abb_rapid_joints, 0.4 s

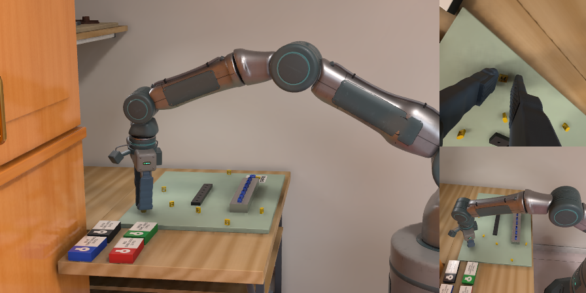R joints -12 54 56 -8 65 153, 762 121 34, 10 -11 -99, 66 -73 15, 24. Torso joints 47. Base. Camera -192 1583 536, 44 -87 -21, -89 -45 -1
MoveAbsJ [-11.7,54.5,56.1,-7.9,64.8,152.8], vmax, fine, tool0;
g_MoveTo 23.7;
Set_torso [47.4];
Set_base [0.0,0.0,0.0];

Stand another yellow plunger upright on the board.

MoveAbsJ [-11.7,54.1,55.4,-7.8,66.0,152.6], vmax, fine, tool0;
g_MoveTo 26.7;
Set_base [0.0,0.1,0.0];
